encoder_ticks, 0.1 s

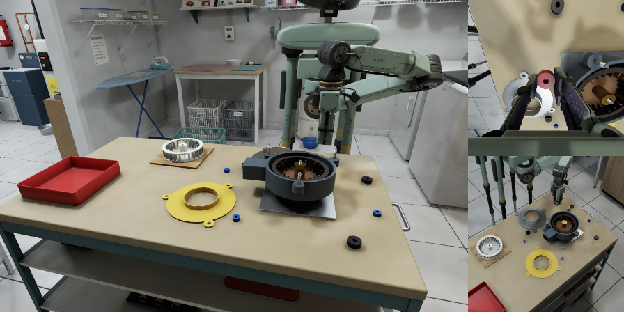R joints -73 110 60 126 56 99 -151, 547 14 134, 1 0 -100, 100 0 1, 29. Torso joints 619. Base. Camera 1411 -34 456, -87 -25 -42, -27 96 -3
1213,3305,2735,3485,2688,3177,330,29,619,0,0,2048

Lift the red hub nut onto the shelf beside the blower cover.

1170,3250,2747,3568,2715,3169,377,19,618,0,0,2048
